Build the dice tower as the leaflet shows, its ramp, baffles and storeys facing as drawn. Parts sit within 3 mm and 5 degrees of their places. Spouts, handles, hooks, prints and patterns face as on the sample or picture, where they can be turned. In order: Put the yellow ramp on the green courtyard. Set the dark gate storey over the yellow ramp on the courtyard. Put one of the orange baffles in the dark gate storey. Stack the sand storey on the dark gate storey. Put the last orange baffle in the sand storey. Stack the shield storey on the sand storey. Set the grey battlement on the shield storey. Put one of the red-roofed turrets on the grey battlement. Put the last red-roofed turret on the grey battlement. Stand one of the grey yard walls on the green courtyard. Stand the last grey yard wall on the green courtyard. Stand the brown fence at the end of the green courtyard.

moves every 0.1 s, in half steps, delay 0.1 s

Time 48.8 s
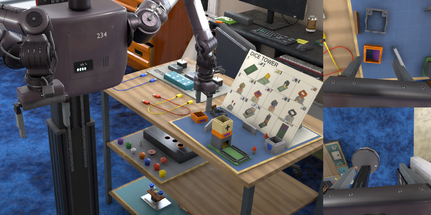C528 R425663515500600500415500447110e354581538 L549744703500600500544500410078e523602700

L488520508
hold
L498498500
hold
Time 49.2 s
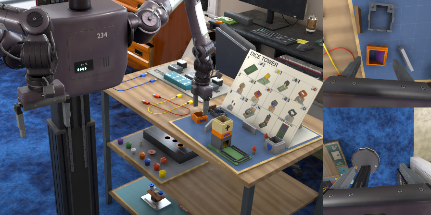C528 R425663515500600500415500447110e354581538 L547748705500600500542500409078e525606700

L498502500
L496514502
L496526504
L496534502
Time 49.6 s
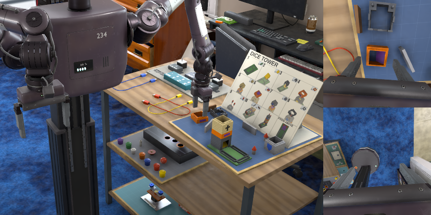C528 R425663515500600500415500447110e354581538 L547751705500600500542500409078e526607700

L498536500
L498532500
L498524502
L498512500
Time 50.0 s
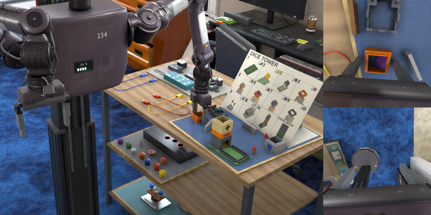C528 R425663515500600500415500447110e354581538 L547758705500600500542500409078e531614699

hold
hold
L496498502502500498476
hold
